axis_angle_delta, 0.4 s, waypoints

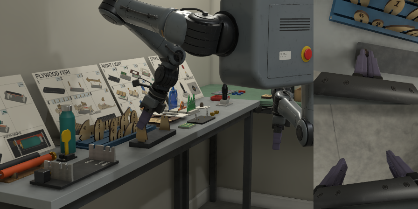R 324 -430 812, 9 -1 -100, 60 -80 6, 94. L 467 154 940, 41 23 -88, 49 -87 0, 6. Base. Camera -1063 1220 1321, 79 -59 -16, -60 -80 -1

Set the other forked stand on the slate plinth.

right position: -0.1 0.0 0.0
left position: 0.0 0.0 -1.0; rotation: -0.88 -0.31 -0.35 0.2; gripper: 0.0
base: 0.0 0.0 0.0
